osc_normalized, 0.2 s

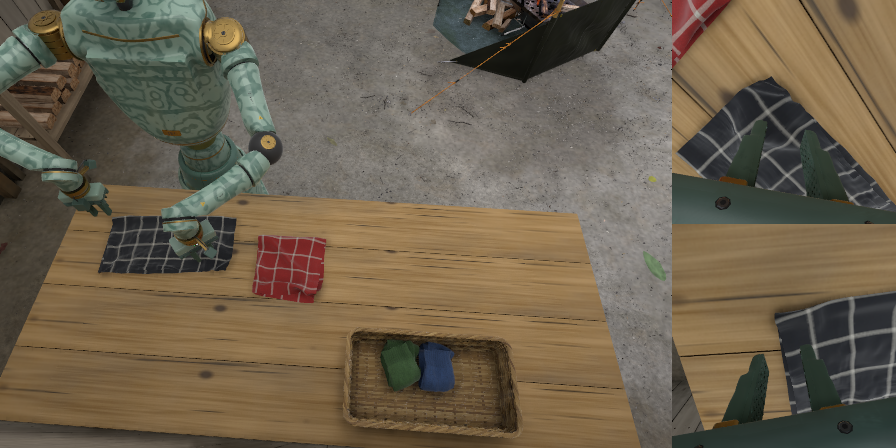R 431 -170 867, 1 0 -100, -15 99 0, 31. L 559 185 881, 0 0 -100, 62 -78 0, 33. Base. Camera 990 580 1900, -48 -2 -88, -6 100 1

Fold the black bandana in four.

[-0.027, -0.002, -0.004, -0.006, 0.000, -0.052, 0.44, 0.001, -0.002, -0.004, 0.000, 0.002, -0.073, 0.41, 0.000, 0.000, 0.000]
